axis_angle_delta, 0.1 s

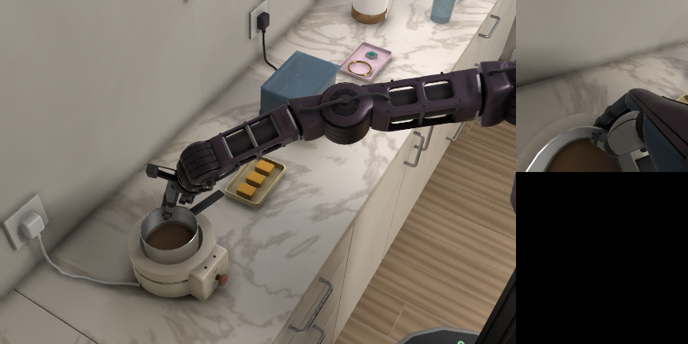R 701 -286 103, 43 23 -88, -12 -95 -30, 0, tips 12 33 104, 18 42 105, 5 44 105, -9 36 47, -18 35 43. Camera 698 499 1018, -16 -67 -72, -97 23 0

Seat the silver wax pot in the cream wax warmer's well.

position: 0.0 0.1 -0.1; rotation: 1.00 -0.04 -0.01 0.1; thumb: 0.8 3.1 -1.8; index: -0.3 -1.5 -0.8; middle: -0.1 -1.9 -1.3; ring: 0.0 0.0 0.0; little: 0.0 0.0 0.0
